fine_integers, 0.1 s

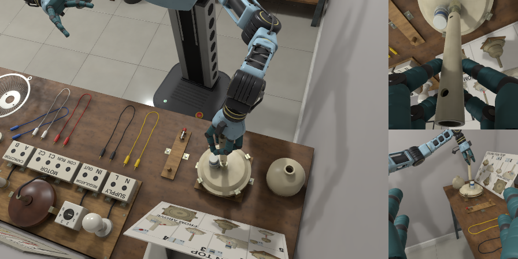R 400 -123 1158, 10 99 -7, 99 -11 -13, 112, tips 19 -66 131, 19 66 131, -19 66 131, -19 -66 131. L 584 501 1065, 36 -14 -92, 31 95 -3, 16, tips 19 15 130, 19 -17 131, -19 -5 130, -19 5 130. Base. Camera 883 670 1852, -36 -29 -89, -47 88 -10
40020,-12253,115761,-13948,-11019,-11481,11170,1859,-6585,13115,1857,6570,13121,-1857,6570,13121,-1857,-6570,13121,58378,50061,106546,4227,27182,-1218,1596,1867,1473,13013,1857,-1743,13060,-1857,-471,12991,-1857,473,12993,0,0,0

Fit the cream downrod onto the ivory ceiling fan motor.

39963,-12264,115780,-13948,-11008,-11475,11170,1859,-6583,13117,1857,6567,13123,-1857,6567,13123,-1857,-6567,13123,58312,50033,104570,4211,27194,-1198,109,1865,-767,11979,1857,1874,10914,-1857,2568,10627,-1857,-2568,10628,1,5,0
